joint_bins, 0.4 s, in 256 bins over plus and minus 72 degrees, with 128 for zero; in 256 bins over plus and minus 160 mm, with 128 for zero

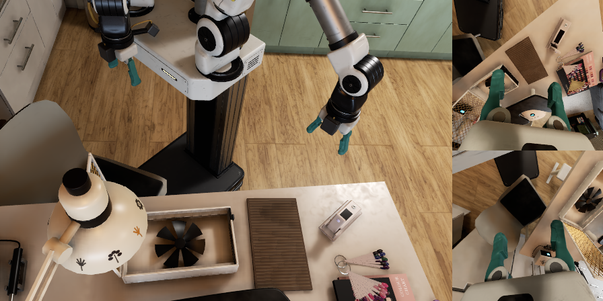R joints -42 2 6 125 0 53 48, 272 54 369, 0 0 -100, 0 100 0, 72. L joints 87 9 -2 118 0 52 -89, 68 527 359, 0 0 -100, 0 100 0, 72. Torso joints 747. Camera 634 644 984, -48 -33 -81, -67 74 9

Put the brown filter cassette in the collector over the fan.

123 128 123 128 128 128 128 255 129 128 129 128 128 128 128 255 120
